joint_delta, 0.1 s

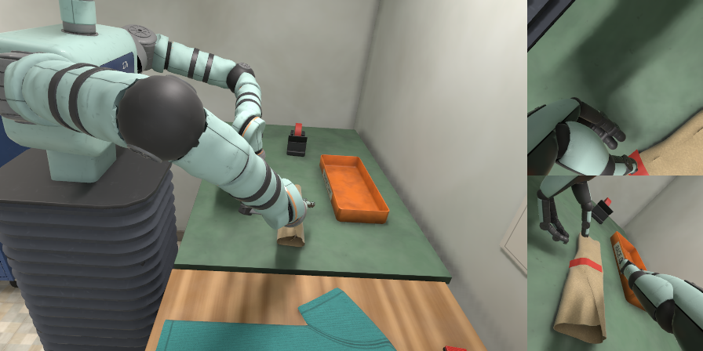R joints 93 58 -119 97 29 9 57, 513 -142 879, 10 18 -98, 48 85 21, 24, tips 47 87 62, 23 121 81, 4 126 89. L joints 78 28 -81 99 91 -95 -54, 457 12 876, 75 6 -66, 65 11 75, 21, tips 13 -24 106, 18 -58 107, 3 -59 106. Torso joints 269. Base. Camera 416 -750 1357, 2 87 -49, 100 1 6

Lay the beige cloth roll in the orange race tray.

R423547631585580276574501i500500500m500503496 L512508518454597499579552t500529499i500474499m500478500 B500500500
